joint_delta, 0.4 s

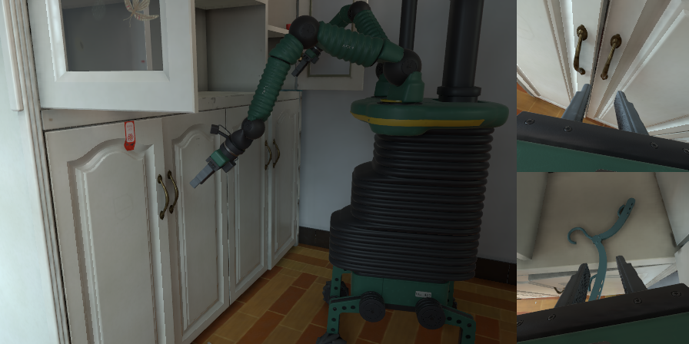R joints 48 34 -17 73 50 58 -75, 494 -648 1050, 64 -8 -76, -11 -99 0, 44. L joints 17 65 -1 92 -38 -27 20, 675 322 704, 72 -5 -69, -7 -100 0, 40. Torso joints 560. Base. Camera 207 1498 1031, 22 -95 -23, -98 -22 0

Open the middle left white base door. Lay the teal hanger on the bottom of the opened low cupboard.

R471578515450506446528500 L519619565294413600555500
